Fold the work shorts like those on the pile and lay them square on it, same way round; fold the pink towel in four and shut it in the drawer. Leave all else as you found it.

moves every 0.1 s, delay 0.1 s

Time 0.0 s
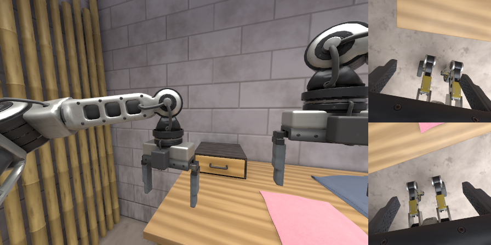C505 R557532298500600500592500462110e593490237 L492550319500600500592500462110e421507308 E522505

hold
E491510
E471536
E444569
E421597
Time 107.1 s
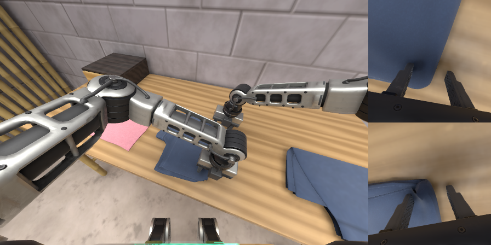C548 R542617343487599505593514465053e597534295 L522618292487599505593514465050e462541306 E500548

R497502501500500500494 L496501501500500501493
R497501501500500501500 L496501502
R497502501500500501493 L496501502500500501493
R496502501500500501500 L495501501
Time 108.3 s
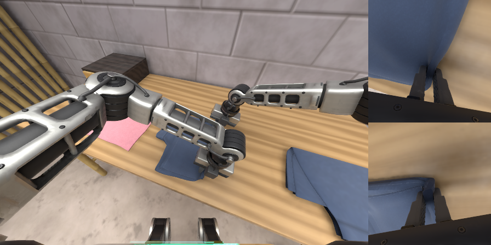C548 R538617345480598507592522466015e597535295 L517617293481598508592521466014e462540306 E500548

R497503502501500504494 L495502502501499504494
R497502502502500504494 L496502501501499504494
R498502501502500504494 L497502500501500504494
hold
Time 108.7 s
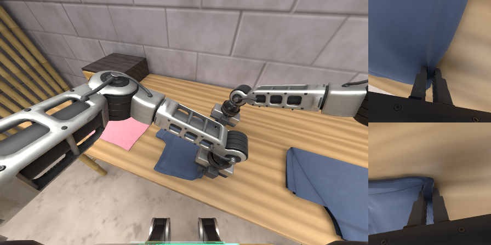C548 R537617345475596509590527466011e598536294 L516617294475596510590527467011e464539306 E500548

L498501500500500502500
hold
L498502500
hold
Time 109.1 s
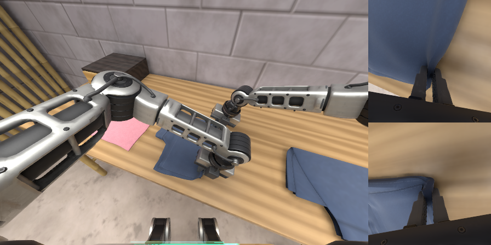C548 R536617345473596510590529467011e599536293 L516617294473596511590529467011e465539305 E500548

hold
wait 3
R498497501499500499500 L498495500499500499500
R497490502499500497500 L497489501498500497500
R496485502499501496500 L495484502498500496500
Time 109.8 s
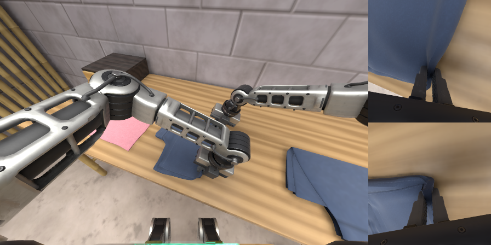C548 R536615345474596510590528467011e599536293 L515615294474596510590528466011e465538305 E500548

R495482503499501496500 L494482502499500496500
R493480503498500496500 L493481502499500496500
R491479504498500495500 L492480503498500495500
R488478505498500494500 L489478504497500495500
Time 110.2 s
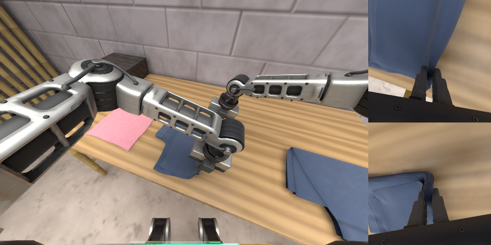C548 R534608346480598507591522466010e596532295 L513608295480598508591522466011e458534307 E500548

R486477506498500494500 L486477505497500495500
R484475507498500494500 L483476505497500494500
R483476507498500495500 L483477506498500494500
R488484504499500497500 L489485504
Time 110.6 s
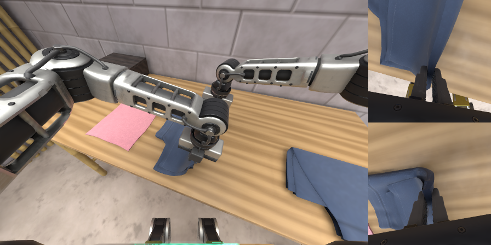C548 R527598349488599504593512465010e588527300 L507598297489599505593512465011e446529309 E500548

Re493494503 L496494501
R501500501
hold
hold
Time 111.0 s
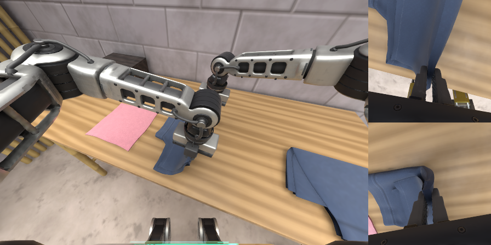C548 R525595350490599504593511465010e584524302 L505595298490599504593511465011e440527309 E500548

R494492502500500499500 L493492502499500499500
R487483505 L487484504
R483478506500500498500 L484479505499500498500
R486478505499500498500 L485479505
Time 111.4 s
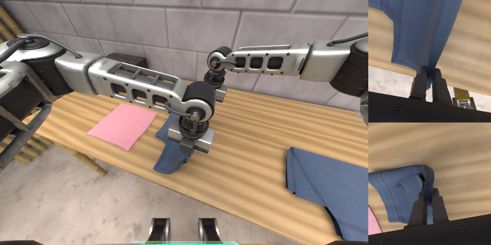C548 R522591351491600503593509465010e582522303 L501591299491600503593509465011e437525308 E500548

R488478505 L487478505499500499500
R488478505500500499500 L489477504499500499500
R489477504500500498500 L490477503499500498500
R491476503499500498500 L491477503
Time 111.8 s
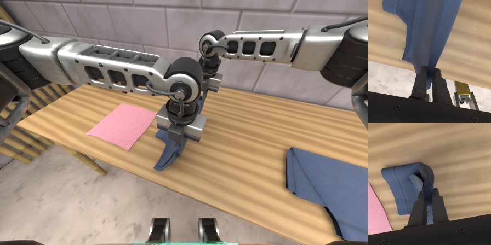C548 R517581353493600502593507465010e575519304 L496581301494600502593507465011e429521307 E500548

R493475503 L493475503
R495474503500500499500 L494473502500500499500
R495472503 L494472502
R494471502 L494471502
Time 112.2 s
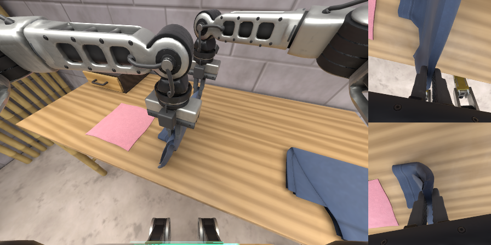C548 R514570354495600502594505465010e570514305 L493570302496600502593505465011e424516305 E500548

R495471502500500499500 L495472501499499500500
R497472502 L496473501
R497474501 L497475501499500499500
R499478500500501499500 L499477500
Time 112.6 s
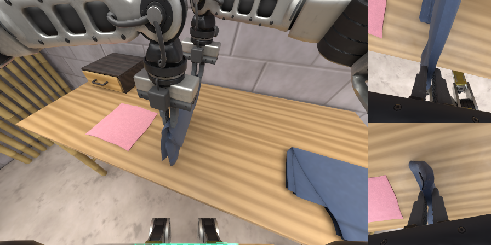C548 R512558355496600502594504465010e566509304 L491558303496600502594504465011e421511303 E500548

R502481498499503499500 L501481498499502499500
R505483495499504498500 L502483495499505499500
R510484491499505498500 L504485493499506498500
R514485487498506498500e512487493 L505486491498506498500e502492498
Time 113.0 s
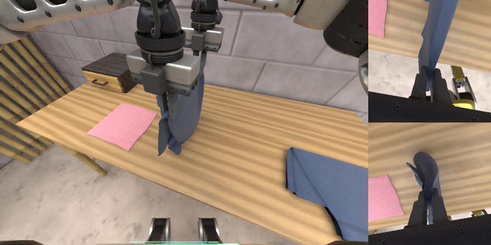C548 R513550353499600501592502461010e565505303 L491550302498600500592502461011e421507302 E500548

R517487485498506498500 L507487489498506498500
R519488483498506498500 L508488488498506498500
R519490482498506498500 L508491488498505498500
R520492482498506498500 L507493488498505497500
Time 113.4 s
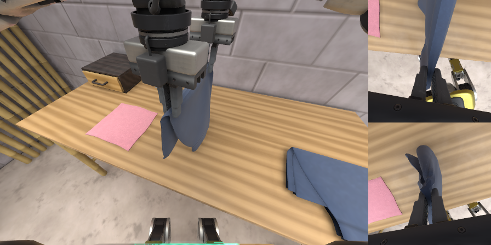C548 R520545347501600498588498453009e571500300 L494545298501600498588498453011e423504301 E500548

R519494482498507497500 L507495487498507497500
R520496481498508497500 L508496487498508497500
R521497479498508497500 L509497487498508497500
R523497477498508497500 L510498487498508497500
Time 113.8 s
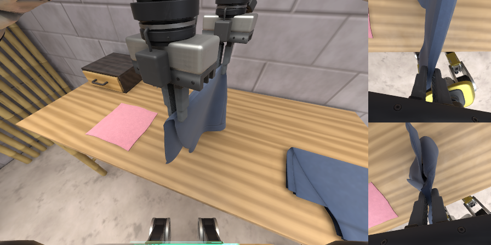C548 R529543339504600495583494444009e580498296 L498543292505600495583493444011e425504302 E500548

R523497477497508496500 L510498486498509497500
R523498477497509496500 L509499486497509497500
R522499477498509497500 L509499487497508497500
R521499477498508497500 L509499488498508497500
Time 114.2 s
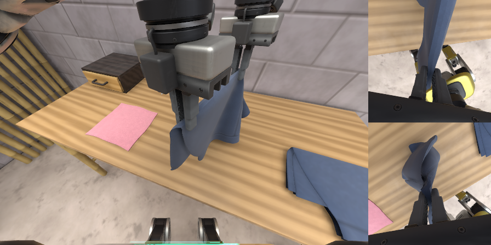C548 R538542329508599491575488435009e589497291 L502542287508599491575487435011e428505303 E500548

R520499478498508497500e517496486 L509499488498508497500
R518499480498507497500 L509500489498507497500
R517499480498507497500 L509500489498507497500
R518499480497507497500 L509500489498507497500
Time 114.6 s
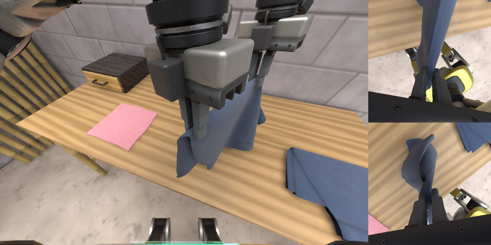C548 R546542319511599487566483427009e597496285 L506542282511598487566483427011e431507304 E500548

R517499481498507497500 L508500490498506498500
R516500481498507498500 L508500490498507498500
R516500481498507498500 L508500490498507497500
R516500482498507497500e512496485 L508501490498507497500
